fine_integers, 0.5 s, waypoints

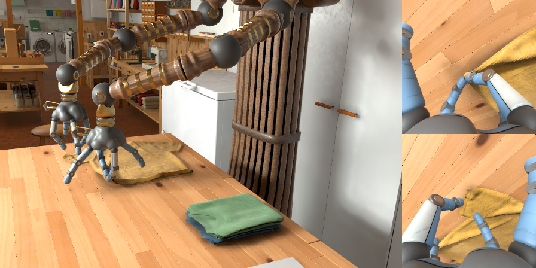R 838 -82 921, 0 0 -100, -100 9 0, 40, tips 0 -30 178, 140 0 161, 0 30 179, -140 0 161. L 804 232 896, 0 0 -100, 11 -99 0, 0, tips 0 0 172, 140 0 160, 2 -17 176, -138 0 161. Base. Camera 1242 1494 1440, -52 -80 -28, -84 54 3
83773,-8231,92139,21150,-23217,-9,3969,0,-2950,17850,13984,-20,16059,8,2979,17913,-14002,27,16074,80382,23154,89572,-31336,-1654,-46,0,0,-30,17177,14025,-18,16042,176,-1727,17556,-13829,-31,16146,0,0,0

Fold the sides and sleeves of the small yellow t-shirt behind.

83780,-8217,91345,21164,-23251,33,4011,0,-3012,17942,13960,-21,16075,7,3013,17915,-13996,28,16083,80386,23138,89570,-31338,-1656,-43,0,0,-993,16439,13934,-19,16061,21,-630,16971,-13993,-33,16004,-6,-7,2
